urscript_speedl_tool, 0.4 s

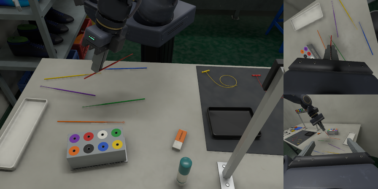R -326 329 710, 47 18 -87, -88 8 -46, 110. L -123 401 478, -35 93 -7, 48 25 84, 3. Camera 547, -1 73 68, 100 1 0

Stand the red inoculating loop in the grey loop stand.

speedl(in_tool([0.000, 0.000, 0.000, 0.00, 0.00, 0.00]), a=5) # right
rq_move(0) # right
speedl(in_tool([-0.042, -0.108, -0.024, -0.10, -0.51, 0.49]), a=5) # left
rq_move(244) # left
